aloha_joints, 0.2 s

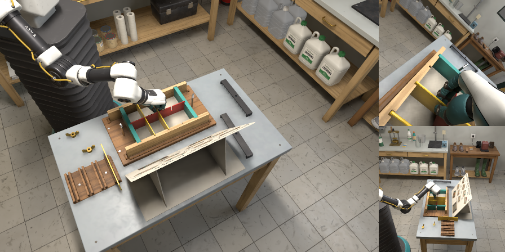R joints 36 10 78 39 -88 -47, 589 -219 72, 4 2 -100, 63 77 4, 0, tips 15 39 124, 23 54 125, 6 52 126, -10 43 56, -22 42 51. Torso joints 391. Base. Camera 878 -853 970, -12 55 -83, 96 27 4
[0.634, 0.179, 1.370, 0.679, -1.528, -0.828, 0.00, 0.015, 0.039, 0.124, 0.023, 0.054, 0.125, 0.006, 0.052, 0.126, -0.010, 0.043, 0.056, -0.022, 0.042, 0.051, 0.391, 0.000, 0.000, 0.000]

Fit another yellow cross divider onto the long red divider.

[0.634, 0.179, 1.368, 0.679, -1.528, -0.829, 0.00, 0.015, 0.038, 0.124, 0.023, 0.054, 0.125, 0.006, 0.053, 0.126, -0.010, 0.044, 0.055, -0.022, 0.042, 0.051, 0.391, 0.000, 0.000, 0.000]
